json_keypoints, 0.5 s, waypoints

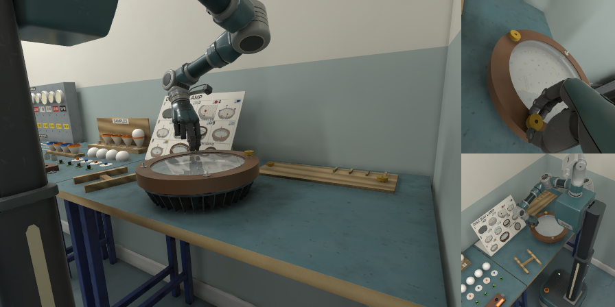R 374 5 106, 1 0 -100, -59 -81 -1, 18, tips 14 30 124, 24 63 125, 6 64 125, -10 40 61, -21 40 55. Base. Camera -248 -545 249, 82 54 -21, 54 -84 -5
{"arm": {"points": [373.2, 4.8, 225.8, 385.3, 20.4, 105.9, 362.8, -10.3, 105.7], "thumb": [14.4, 30.5, 124.2], "index": [24.0, 62.9, 125.3], "middle": [6.2, 64.3, 124.9], "ring": [-9.7, 40.0, 60.7], "little": [-21.2, 39.6, 54.8]}, "base": [0.0, 0.0, 0.000]}

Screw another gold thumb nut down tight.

{"arm": {"points": [373.0, 4.1, 224.1, 386.2, 2.9, 104.3, 362.8, 4.7, 104.0], "thumb": [15.7, 40.8, 121.6], "index": [22.8, 56.5, 123.6], "middle": [6.0, 58.4, 123.0], "ring": [-9.7, 41.0, 56.7], "little": [-21.3, 40.9, 52.2]}, "base": [-0.1, 0.0, 0.000]}
